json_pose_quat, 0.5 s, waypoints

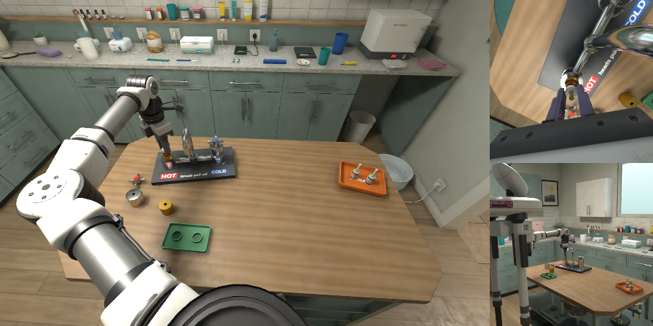R 835 230 958, 1 0 -100, -75 -67 0, 22. Base. Head -4 46. Camera 251 -6 1459, 70 -5 -72, -8 -100 0
{"arm": {"position": [0.835, 0.230, 0.958], "rotation": [0.001, -0.913, 0.409, -0.003], "gripper": 0.022}, "base": [0.000, 0.000, 0.000], "head": [-0.078, 0.798]}

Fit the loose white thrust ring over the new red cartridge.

{"arm": {"position": [0.835, 0.230, 0.949], "rotation": [-0.002, -0.913, 0.408, -0.006], "gripper": 0.036}}
